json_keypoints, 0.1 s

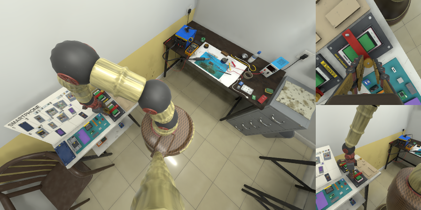R 505 125 883, 0 -1 -100, -68 73 0, 25. Camera 5 143 1736, 18 -32 -93, -87 -49 0
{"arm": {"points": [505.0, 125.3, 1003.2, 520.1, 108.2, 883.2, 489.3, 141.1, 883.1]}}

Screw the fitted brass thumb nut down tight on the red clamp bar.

{"arm": {"points": [504.8, 126.5, 1003.6, 520.5, 100.3, 883.7, 489.9, 152.1, 883.5]}}
